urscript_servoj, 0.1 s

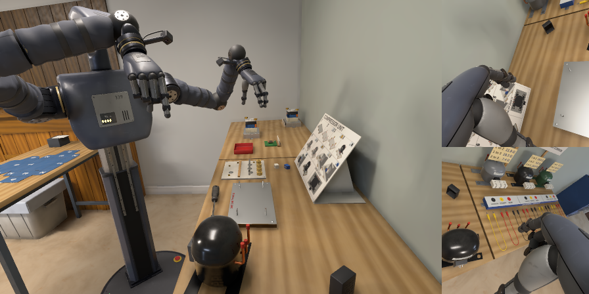R joints 110 14 -80 98 -106 98 -98, 508 31 451, 0 0 -100, 100 0 0, 72, tips 15 -12 123, 15 105 124, 6 43 74, -10 40 66, -22 39 60. L joints -36 64 79 125 86 -98 9, 324 486 384, 0 0 -100, -100 0 0, 96, tips 15 12 123, 24 -106 124, 6 -106 125, -10 -40 66, -22 -39 60. Torso joints 767. Base. Camera 1064 -154 538, -80 51 -32, 56 83 -8
servoj([1.9125, 0.2447, -1.3965, 1.7165, -1.8498, 1.7071, -1.7145]) # right
rq_move(65) # right
set_thumb([0.015, -0.012, 0.123]) # right
set_index([0.015, 0.105, 0.124]) # right
set_middle([0.006, 0.043, 0.074]) # right
set_ring([-0.010, 0.040, 0.066]) # right
set_little([-0.022, 0.039, 0.060]) # right
servoj([-0.6318, 1.1185, 1.3809, 2.1751, 1.5097, -1.7039, 0.1610]) # left
rq_move(0) # left
set_thumb([0.015, 0.012, 0.123]) # left
set_index([0.024, -0.106, 0.124]) # left
set_middle([0.006, -0.106, 0.125]) # left
set_ring([-0.010, -0.040, 0.066]) # left
set_little([-0.022, -0.039, 0.060]) # left
set_torso([0.767])
set_base([0.000, 0.000, 0.0000])

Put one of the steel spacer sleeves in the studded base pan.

servoj([1.9127, 0.2461, -1.3961, 1.7190, -1.8500, 1.7072, -1.7131]) # right
rq_move(66) # right
set_index([0.016, 0.106, 0.124]) # right
set_ring([-0.010, 0.040, 0.067]) # right
set_little([-0.021, 0.039, 0.060]) # right
servoj([-0.6317, 1.1185, 1.3818, 2.1767, 1.5097, -1.7052, 0.1618]) # left
set_ring([-0.010, -0.040, 0.067]) # left
set_little([-0.021, -0.039, 0.060]) # left
set_base([0.000, 0.000, 0.1181])
